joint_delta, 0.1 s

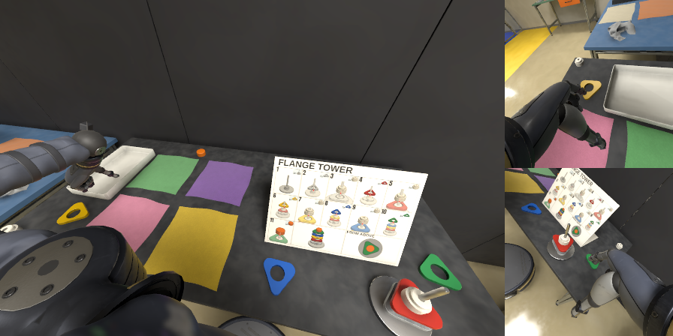R joints 50 110 -55 102 137 -68 -54, 350 -475 223, -12 12 -99, 71 70 -1, 96, tips 16 -12 123, 24 106 124, 7 106 125, -10 41 66, -22 39 59. L joints 83 115 -94 99 56 -90 143, 207 749 135, 25 24 -94, 84 -53 9, 71, tips 15 12 123, 15 -105 124, 6 -44 74, -10 -40 66, -22 -39 59. Torso joints 688. Base. Head 30 42. Camera 122 42 587, 64 37 -67, 50 -87 0

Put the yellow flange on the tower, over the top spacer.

R500500497501500503498500t500500500i500500500m500500499r500500500l500500500 L531502436434479521520500t500499500m500500500r500500500l500500500 T502 B500500500
